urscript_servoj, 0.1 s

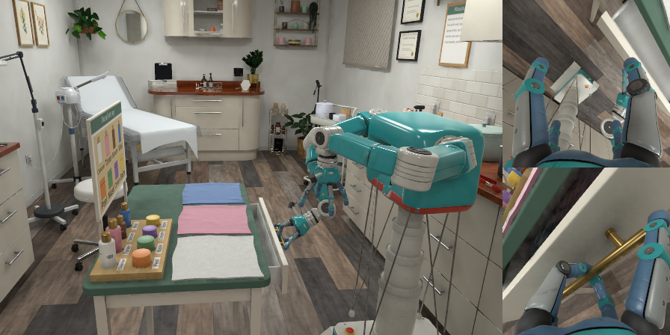R joints 89 3 -125 82 25 -72 -40, 525 -2 738, 86 1 -51, -51 0 -86, 0, tips 0 -1 119, 95 0 110, 0 5 122, -93 0 111. L joints 81 61 -64 111 -84 94 68, 429 217 965, 0 -1 -100, 100 0 0, 126, tips 0 73 123, 73 0 123, 0 -73 123, -73 0 123. Torso joints 400. Base. Camera 805 1331 1426, -12 -95 -29, -99 12 2
servoj([1.5516, 0.0455, -2.1804, 1.4281, 0.4314, -1.2603, -0.6973]) # right
rq_move(255) # right
set_thumb([0.000, -0.001, 0.119]) # right
set_index([0.095, 0.000, 0.110]) # right
set_middle([0.000, 0.005, 0.122]) # right
set_ring([-0.093, 0.000, 0.111]) # right
servoj([1.4119, 1.0620, -1.1150, 1.9457, -1.4682, 1.6351, 1.1895]) # left
rq_move(0) # left
set_thumb([0.000, 0.073, 0.123]) # left
set_index([0.073, 0.000, 0.123]) # left
set_middle([0.000, -0.073, 0.123]) # left
set_ring([-0.073, 0.000, 0.123]) # left
set_torso([0.400])
set_base([0.000, 0.000, 0.0000])

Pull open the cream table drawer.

servoj([1.5535, 0.0417, -2.1747, 1.5104, 0.4338, -1.3437, -0.6688]) # right
set_thumb([0.000, 0.014, 0.107]) # right
set_index([0.090, 0.000, 0.114]) # right
set_middle([0.000, -0.024, 0.096]) # right
set_ring([-0.085, 0.000, 0.117]) # right
servoj([1.4126, 1.0619, -1.1147, 1.9472, -1.4678, 1.6356, 1.1913]) # left
set_base([0.000, 0.000, -0.0006])
